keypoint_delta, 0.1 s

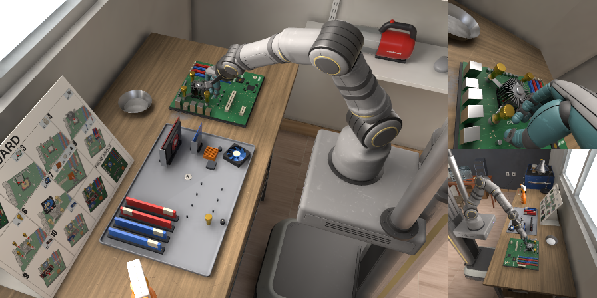R -5 858 969, 0 100 0, -46 0 89, 14, tips 13 22 105, 17 41 100, 3 56 105. Base. Camera 926, 2 76 65, 100 -3 0

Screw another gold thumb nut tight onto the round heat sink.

R477500515502500497498500504t500500500i501509504m500500500
